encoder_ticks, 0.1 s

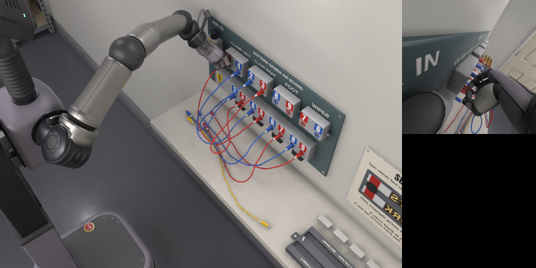R joints 125 -9 23 60 117 75 -38, 640 -92 264, 40 -7 -91, -1 -100 7, 0, tips 12 36 89, 14 53 93, 5 38 53, -9 37 47. Torso joints 774. Base. Camera -62 -953 1269, 36 52 -77, 80 -60 -4
3471,1940,2313,2727,3374,2906,1614,0,12,36,89,14,53,93,5,38,53,-9,37,47,774,0,0,2048

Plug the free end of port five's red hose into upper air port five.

3480,1942,2313,2742,3368,2899,1620,0,16,48,80,18,34,82,5,38,53,-9,37,47,774,0,0,2048
